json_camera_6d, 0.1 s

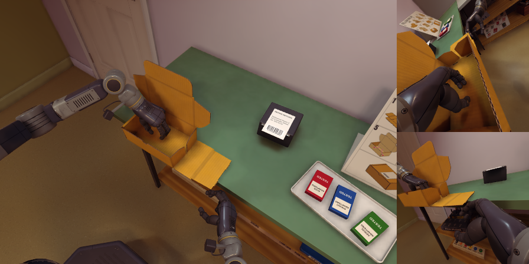R 25 230 845, -60 -16 79, 51 -83 22, 39, tips 15 20 124, 24 76 125, 6 74 125, -10 40 66, -21 39 59. L -155 5 954, 5 58 82, -92 -29 26, 29, tips 15 -28 123, 23 -73 125, 6 -70 124, -10 -40 64, -21 -39 57. Base. Camera 1598, -3 -60 -80
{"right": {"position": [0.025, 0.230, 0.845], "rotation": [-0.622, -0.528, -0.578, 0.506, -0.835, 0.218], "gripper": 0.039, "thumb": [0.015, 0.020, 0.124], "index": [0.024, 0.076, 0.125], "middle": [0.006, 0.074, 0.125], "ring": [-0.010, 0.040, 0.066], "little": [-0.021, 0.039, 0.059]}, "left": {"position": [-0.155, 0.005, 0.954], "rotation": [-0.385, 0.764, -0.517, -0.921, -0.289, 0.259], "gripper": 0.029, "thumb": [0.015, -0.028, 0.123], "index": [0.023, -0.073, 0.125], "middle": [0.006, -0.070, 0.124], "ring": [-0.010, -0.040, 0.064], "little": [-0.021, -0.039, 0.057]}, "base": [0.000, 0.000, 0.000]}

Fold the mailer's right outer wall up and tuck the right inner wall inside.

{"right": {"position": [0.031, 0.210, 0.846], "rotation": [-0.621, -0.531, -0.576, 0.523, -0.829, 0.199], "gripper": 0.042, "thumb": [0.015, 0.018, 0.124], "index": [0.024, 0.076, 0.125], "middle": [0.006, 0.076, 0.126], "ring": [-0.010, 0.040, 0.066], "little": [-0.020, 0.039, 0.060]}, "left": {"position": [-0.157, 0.010, 0.965], "rotation": [-0.385, 0.766, -0.515, -0.923, -0.303, 0.239], "gripper": 0.032, "thumb": [0.015, -0.022, 0.124], "index": [0.023, -0.074, 0.125], "middle": [0.006, -0.073, 0.125], "ring": [-0.010, -0.040, 0.063], "little": [-0.021, -0.039, 0.056]}, "base": [0.000, 0.000, 0.000]}
